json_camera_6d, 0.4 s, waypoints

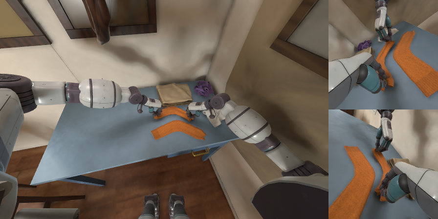R 206 54 821, 0 62 79, -84 -43 33, 0, tips 20 56 149, 29 67 153, 6 67 151. L -63 32 837, -1 61 79, -92 31 -25, 0, tips 22 -53 150, 30 -71 154, 6 -66 152. Base. Head 0 52. Camera 1541, 0 -61 -79
{"right": {"position": [0.206, 0.054, 0.821], "rotation": [-0.542, 0.660, -0.521, -0.841, -0.427, 0.333], "gripper": 0.000, "thumb": [0.020, 0.056, 0.149], "index": [0.029, 0.067, 0.153], "middle": [0.006, 0.067, 0.151]}, "left": {"position": [-0.063, 0.032, 0.837], "rotation": [0.399, 0.726, -0.560, -0.917, 0.312, -0.249], "gripper": 0.000, "thumb": [0.022, -0.053, 0.150], "index": [0.030, -0.071, 0.154], "middle": [0.006, -0.066, 0.152]}, "base": [0.000, 0.000, 0.000], "head": [0.001, 0.909]}

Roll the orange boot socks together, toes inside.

{"right": {"position": [0.211, 0.056, 0.793], "rotation": [-0.522, 0.668, -0.530, -0.853, -0.403, 0.331], "gripper": 0.000, "thumb": [0.021, 0.046, 0.153], "index": [0.029, 0.071, 0.155], "middle": [0.006, 0.070, 0.154]}, "left": {"position": [-0.059, 0.038, 0.806], "rotation": [0.416, 0.717, -0.559, -0.909, 0.319, -0.268], "gripper": 0.000, "thumb": [0.024, -0.072, 0.142], "index": [0.029, -0.053, 0.147], "middle": [0.006, -0.062, 0.151]}, "base": [0.000, 0.000, 0.000], "head": [0.003, 0.909]}
